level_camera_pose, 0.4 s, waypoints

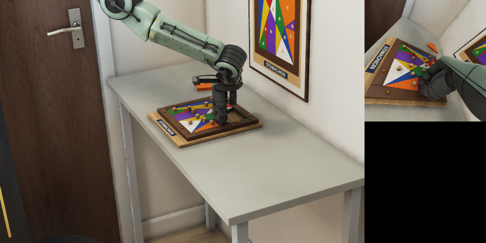R 72 790 1669, -1 100 2, -3 -2 100, 1, tips 20 45 149, 31 62 150, 9 67 149, -14 52 67. Base. Camera 834, -3 43 90, 100 6 0
R518697667499600502497498600001t500500500i500500500m500500500r500500500 B500500500

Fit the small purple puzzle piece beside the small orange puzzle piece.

R517698666499600502497498600000t501506498i499497499m500496498
